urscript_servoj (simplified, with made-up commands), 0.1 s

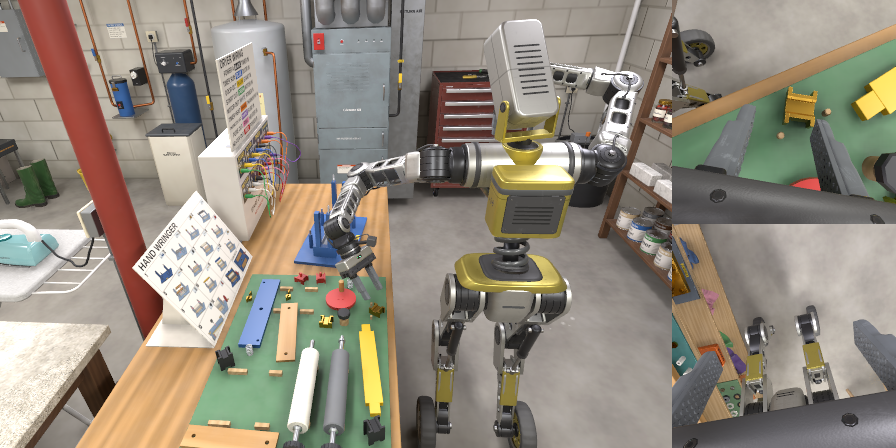R joints 123 27 -95 96 -60 97 -110, 395 -80 361, 0 0 -100, 0 -100 0, 110. L joints 60 43 130 119 83 71 70, -130 397 64, -36 -49 -79, -80 60 -1, 47. Torso joints 423. Base. Camera -1063 387 833, 86 10 -50, 9 -100 -4
right: servoj([2.1422, 0.4784, -1.6499, 1.6826, -1.0447, 1.6972, -1.9234])
right: rq_move(0)
left: servoj([1.0441, 0.7435, 2.2672, 2.0836, 1.4464, 1.2315, 1.2203])
left: rq_move(146)
set_torso([0.423])
set_base([0.000, 0.000, 0.0000])

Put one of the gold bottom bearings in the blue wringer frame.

left: servoj([0.9789, 0.8192, 2.3399, 2.0295, 1.4312, 1.2122, 1.2374])
